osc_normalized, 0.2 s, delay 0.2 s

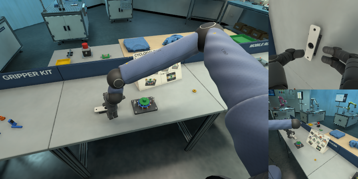R 693 26 72, 47 20 -86, -84 -17 -51, 48, tips 0 -36 159, 15 35 161, -15 35 160. Base. Head -13 44. Camera 137 -23 754, 70 -16 -70, -23 -97 0

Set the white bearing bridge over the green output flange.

[0.101, 0.045, -0.089, -0.108, 0.325, -0.138, 0.36, 0.000, 0.000, 0.000, 0.000, 0.000, 0.000, 0.000, 0.000, 0.000, 0.000, 0.000, 0.000, 0.000, 0.000]
